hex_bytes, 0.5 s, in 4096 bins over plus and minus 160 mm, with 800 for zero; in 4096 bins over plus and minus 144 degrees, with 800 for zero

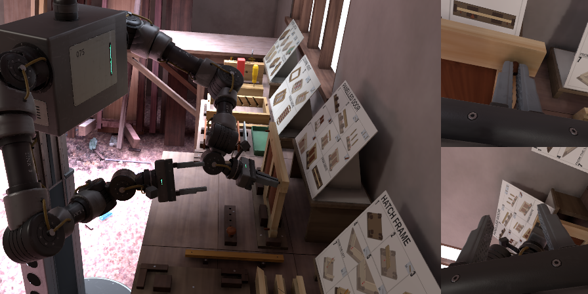R -4 676 1047, 99 -11 13, 15 88 -45, 56. L 226 788 1212, 96 29 0, 0 0 -100, 6. Base. Camera 1015, 3 49 87, 100 -7 0

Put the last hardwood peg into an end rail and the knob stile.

8008008008008008007C87DC7FC7A880181C7FFD4E800800800
